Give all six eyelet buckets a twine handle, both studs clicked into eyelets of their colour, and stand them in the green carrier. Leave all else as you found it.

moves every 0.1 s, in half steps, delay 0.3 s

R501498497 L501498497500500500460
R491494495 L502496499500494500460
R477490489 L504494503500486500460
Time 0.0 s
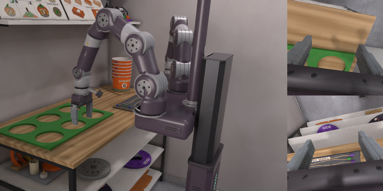C517 R542623673500600500457500410094e546511630 L432625542500600500457500410094e464508523

R450482480503498501500 L509488509500470500468
R423476471 L513480513500454500500
R405470466501498502500 L515476517500444500500
R399468463502498504500 L514474520501440502500
R396466462502498504500 L515474522501438502500
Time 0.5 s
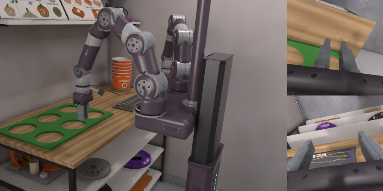C517 R532620669500600501457501410094e540508626 L434622544500600500478500403022e467507524

R394466461500498504500 L517474521502438499500
R394466461500498504500 L517474521502438499500
R392468462500498504500 L516474519500436500500
R394468461500500504500 L515474522500436500500
R392466462501502506500 L515472522502436499500
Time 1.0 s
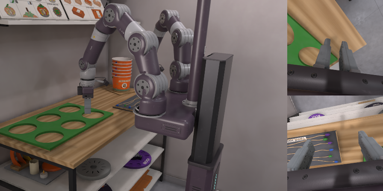C517 R506612661499600503459502409094e531504619 L438616550500600500530500404022e471504524

R396468462498502505500 L517474521502438499500
R399468463498504505500 L516476519500440500500
R418474469 L512480516500452500500
R443482479500502504500 L510486511501468502500
R468490489 L507492505500482500500
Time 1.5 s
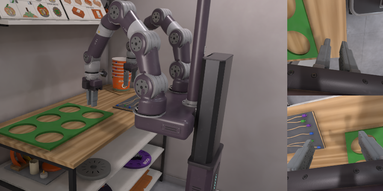C517 R478604651496600503458501409094e520503612 L442610556500600500578500438022e477501525

hold
R501498497
L501498497
hold
hold
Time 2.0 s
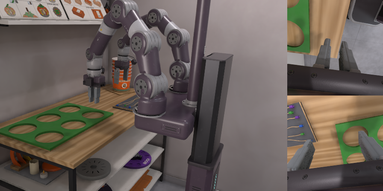C517 R467601647494600504456500410094e515504610 L443607559500600499590500456022e479500525

hold
R503496496 L503498496
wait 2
L501498497
L501498497
hold
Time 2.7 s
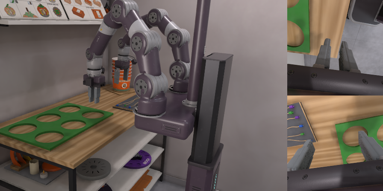C517 R467600647494600503456500410094e515504610 L443607558500600500590500456022e479499525

B501496500
B502488501
B503480501
B504473501
B505467501
B506460502
B507454502
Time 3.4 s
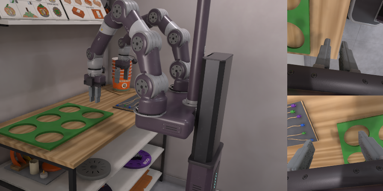C517 R468600652494600504457501410094e517504617 L445607563500600500590500456022e481500532

B509448502
B509443502
B510439503
B510436503
B511432503
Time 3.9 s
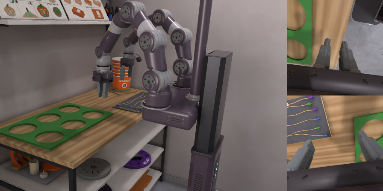C517 R475600675494600504457501410094e524504642 L452607587500600500590500457022e489500557

B511431503
B511430503
B511430503
B511431503
B511432503
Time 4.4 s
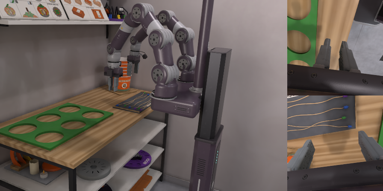C517 R484600710494600503458500409094e534504678 L462607621500600500591500458022e499499593

B510434503
B510438503
B510441503
B509446502
B507451502
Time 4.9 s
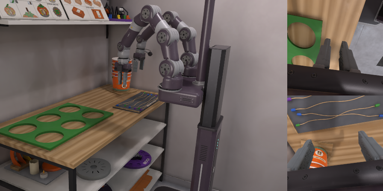C517 R492600743494600503459500409094e541504707 L471607654500600499591500459022e507499621

B506458502
B506464502
B505471501
B504478501
B502486500
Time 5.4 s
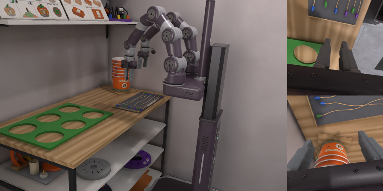C517 R499600772494600503460500408094e549504738 L479607683500600499591500460022e516499652

R500498496500500500500 B501493500
R502496495
hold
hold
hold
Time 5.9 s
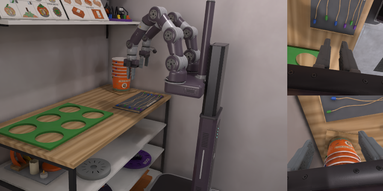C517 R500601780494600503460500408094e550504745 L481607691500600499592500460022e518499659

hold
hold
hold
hold
R501500497 L501500497
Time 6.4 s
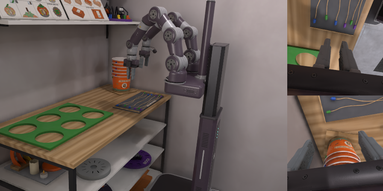C517 R500600780494600503460500408094e550504745 L481607691500600499592500460022e517499659

R502508499e498512501 L502510499e498512501
R502524499e500526500 L502524499e500526500
R502538499e498540501 L502538499e498538501
R501548497e496544502 L501546497e495544503
R501546497e496544502 L501548497e496546502
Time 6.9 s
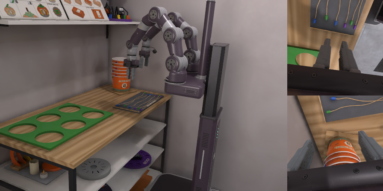C517 R500601780494600503460500408094e550505745 L481608690500600500592500460022e517500659

R501540497e498542501 L501542497e498544501
R502540499e500542500 L502540499e498542501
R502538499e500542500 L502538499e500540500
R502538499e500542500 L502538499e500542500
R501538497e500542500 L501538497e500542500
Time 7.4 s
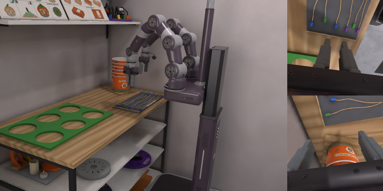C517 R500614780494600503460500408094e550516745 L480620690500600499592499460022e517512659

R501534497e502540499 L501536497e502540499
R501522497e504534498 L501524497e504534496
R502510499
hold
hold
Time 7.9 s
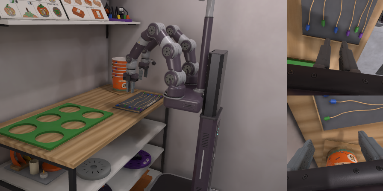C517 R500625780494600503460500408094e550529745 L480632690500600499592500460022e517525659

L502502499
hold
R499500498
R485512501504506507500
R464526504510512515500
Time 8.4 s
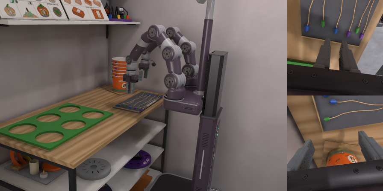C517 R500626780494600503460500408094e550529745 L480632690500600500592500460022e517525659

R440544510516518523500
R423558516521522530500
R417564517522526531500
R417562517521526534500
R427556514518522531500
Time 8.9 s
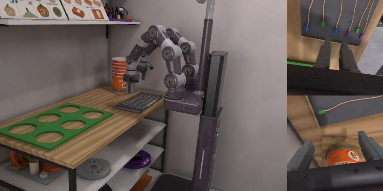C517 R490634782482598512451502413094e544535746 L481632690500600500592500460022e517525659

R438552510514516524500
R459542511507508514500
R477534512504502507500
R487526511
R493520508
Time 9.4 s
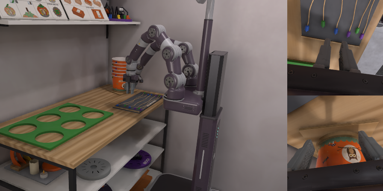C517 R471650786464588532434501425094e535552746 L480633690500600500592500460022e518525659

R496508504
hold
hold
hold
hold
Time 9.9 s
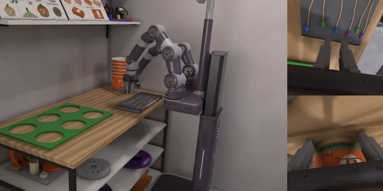C517 R468655788462587533434500425094e533557747 L481633690500600500592500460022e517525659

hold
hold
R500502500
R495510507
R491516513
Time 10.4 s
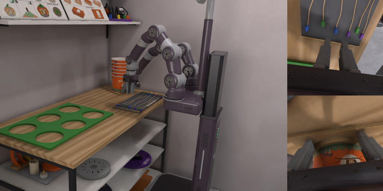C517 R468655788462587533434500425094e533557747 L481633690500600500592500460022e517525659

R495514509
R498510505
R498510501
R496508496
R493508486
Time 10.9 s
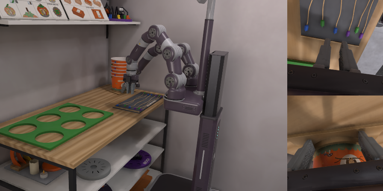C517 R467655790462587533434500425094e532557748 L481633690500600500592500460022e517525659

R488506475
R486506467
R485506461
R485506456
R485506456
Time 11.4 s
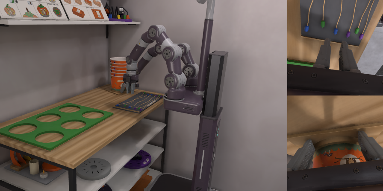C517 R465655787462586533434500425094e532558746 L481633691500600499591500460022e517525659

R486506458
R486508458
R486508458
R487508460
R487508464
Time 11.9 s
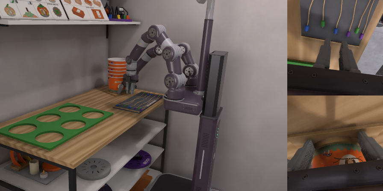C517 R460655776462586534434500425094e530560739 L481633690500600500592500460022e517525659

R490508471
R495508480
R498508487
hold
hold
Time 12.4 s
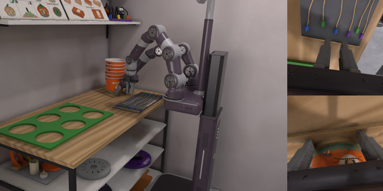C517 R456655768462586534434500425094e529561735 L481633690500600500592500460022e517525659

hold
hold
hold
hold
hold
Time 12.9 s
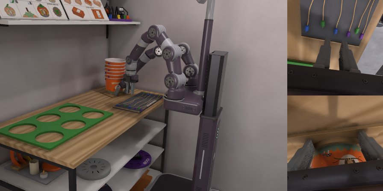C517 R456655767462586534434500425094e529561735 L481633690500600500592500460022e517525659

R510498488 L503500501
R522486480497500499500 L506502504
R540468478495508498500 L511504504
R559456480490518498500 L511502504
R575458494480532496500 L507500501503498501500
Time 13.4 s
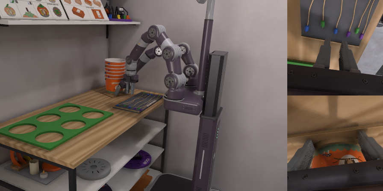C517 R457655766462587533434500425094e530559734 L481633691500600499592499460022e517525659

R588468510470548493500
R593474517467556492500 L500500500500500500500
R593474517467560492500
R593474517471562490500
R593472517472562489500
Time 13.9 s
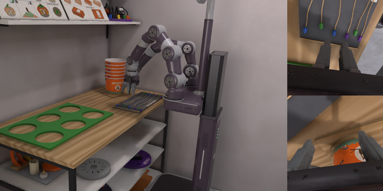C517 R473646764472592528418492443094e539547734 L482633691500600501592500460022e518525659

R593472517474562488500
R591472517477560489500
R591472517479556490500
R584474516482550491500
R564478513488538493500 L502498499
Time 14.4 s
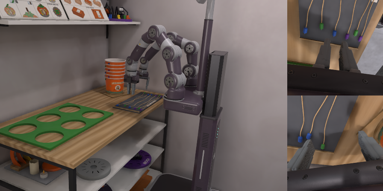C517 R501639770492599510400492504094e552536739 L482634691500600500592500460022e518525659

R544486507493524495500e512484507 Le500502500
R523492502497512495500
hold
hold
R502498499
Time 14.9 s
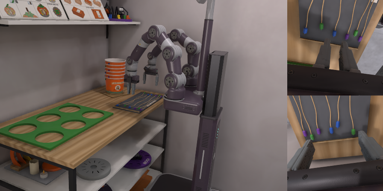C517 R518634773500600499408500539094e558531742 L482633692500600500592500460022e518526659

L502502499500500500496
L502520499
L503544501
L503564501501502502500
L503572501
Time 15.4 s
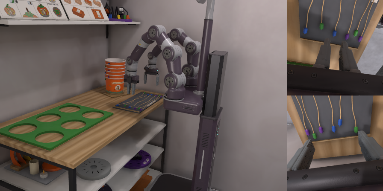C517 R518634774501600499408501539094e558531742 L482634692500600500592500460020e518526660

L503568501
L502556499
L502536499
L502520499
hold
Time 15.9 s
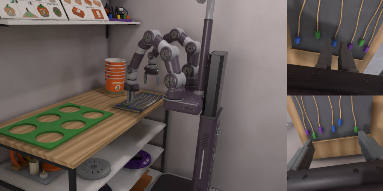C517 R518634774501600499408501539094e558531742 L482650692500600500591500460018e511534666

L501500497
hold
hold
L502502499
L502508499
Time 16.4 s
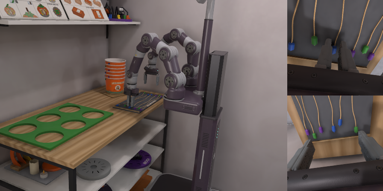C517 R518634774501600499408501539094e558531742 L482656692500600500591500460018e508538669

L502508499
L502506499
hold
hold
hold
L500500500
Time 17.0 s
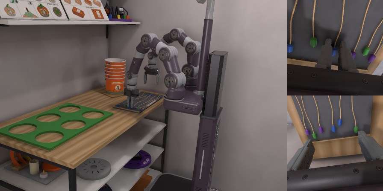C517 R518634774501600499408501539094e558531742 L483658692500600500591500460018e508539669

L500502500
hold
L501500497
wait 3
L500498496
L501498493
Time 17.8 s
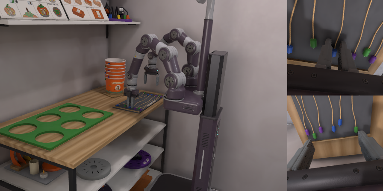C517 R518634774501600499408501539094e558531742 L482658693499600500591500460018e507540670

hold
L501498497
hold
hold
R499500494 L501498497500500500482
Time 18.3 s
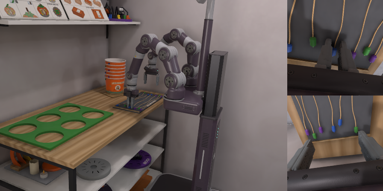C517 R518634774501600499408501539094e558531742 L482658692499600500591501460018e507539669

R498502487501502502500
R497504481501504502500
R497506475
R495506471501504502500
R495506471 L502498499
R497506477 L502490499
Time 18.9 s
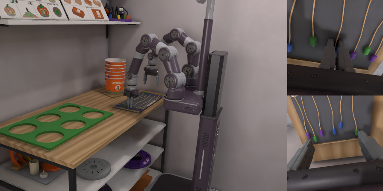C517 R517636770500600500409500541094e558531740 L482658692500600500591500460010e507539669

R499504485500502500500 L501482497
L496482488
R501498497 L492486479
L489492474
L488496470
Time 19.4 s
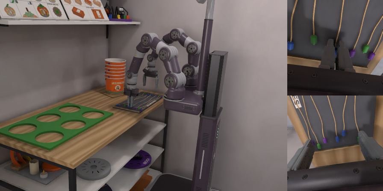C517 R516637765500600500410500543094e558531738 L482656691499600500591501459010e508538668

L488498472
L491500478
L496500487
hold
L502498499
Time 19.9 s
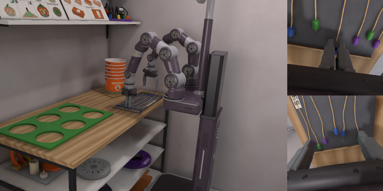C517 R516637765500600500410500543094e558531738 L479655684500600500591500460010e506536663

hold
hold
hold
R501508497500500500460
R500520496500498500460
R497530495500498500460
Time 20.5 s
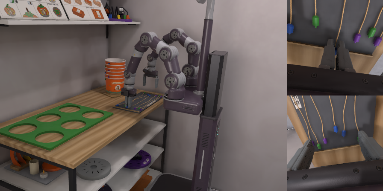C517 R516637765500600500410500543094e558531738 L479655684500600500591500460010e506536663

R499536494500498500464
R499538494501496502500
R499538494
R500542496
R501544497
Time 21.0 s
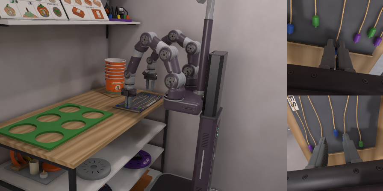C517 R515643765500600500409500542018e554534740 L478655684500600500591500460010e506536663

R502534499
R502520499
R502508499
hold
hold
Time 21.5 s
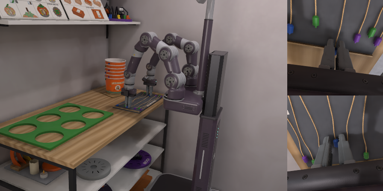C517 R515655764500600500409500541018e549541743 L478655684500600500591500460010e506536663

R501506497
R502512499
R502512499
R502508499
hold
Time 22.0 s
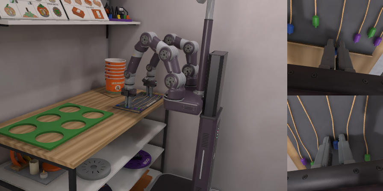C517 R515657764499600500409499541018e548542743 L479655684500600500591500460010e506536663

hold
R501502497
R501498497
hold
R501496497
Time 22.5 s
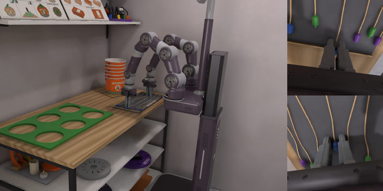C517 R515657764500600500409500541018e548543744 L479655684500600500591500460010e506536663

hold
hold
R502498499500500500482
hold
hold
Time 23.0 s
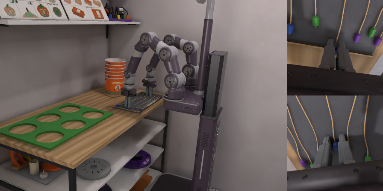C517 R515657764499600500409499541018e548542743 L479655684500600500591500460010e506536663

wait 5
L502496499
R500490500 L502490499
R501478497 L502480499
R497458490 L505460506500502500500
R493442486501494502500 L507442514501506502500
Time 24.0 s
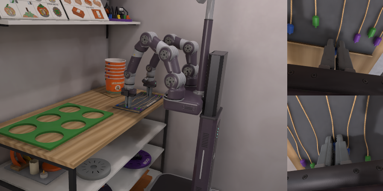C517 R515657764500600500409499541010e548542743 L479654684499600500591501460010e507536663

R488432490504476504500 L503432525500524504500
R483430497506456508500 L499432534500546509500
R477430507507436510500 L492434542500568513500
R475432517510424511500 L485436546499584516500
R475432521515418513500e528468488 L481434547500590518500e516490496
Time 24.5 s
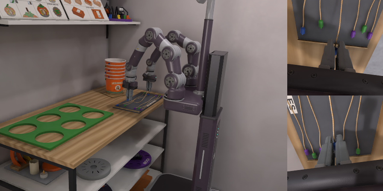C517 R512641762495600503403495523010e555533737 L479639689495600501582504443010e515528660

R475432521518416513500e515482495 L483432546499590521500e526478489
R473428522520416513500 L482430549496590524500
R474424524523418511500 L481428552495588525500
R471424528527418509500 L480426554491588527500
R469424528529418510500 L478426555489588528500
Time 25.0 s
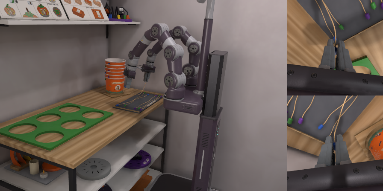C517 R505623767480598508415486449010e563525734 L474621703481598509512512401010e523522658

R472426529533420508500 L476430554486586529500
R473428531538420506500 L477432552485584532500
R473432531540420505500 L476434550482584536500
R473432531543422506500 L476436550480582537500
R474434533545424505500 L476438550478580537500
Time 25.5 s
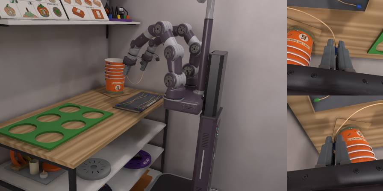C517 R497604775465593513468502405010e568522732 L468604717469593519440496420010e526519658

R475436535548426503500 L475438548476580541500
R477438538552428501500 L474440546474578542500
R475440539554430500500 L471444545472572543500
R466448539550442502500 L462452545477560540500
R453460541540456505500 L453464545485548537500
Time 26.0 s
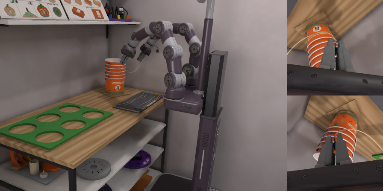C517 R489585785449583521542545422010e571521731 L460585732455583531411454495010e527519660

R438480542526476507500 L438480546495526527500
R427496543515492513500 L426494545503508519500
R424508540512500514500 L426508544507500514500
R428516535510502515500 L431514541510498515500
R441522525508502516500 L445520534510498515500
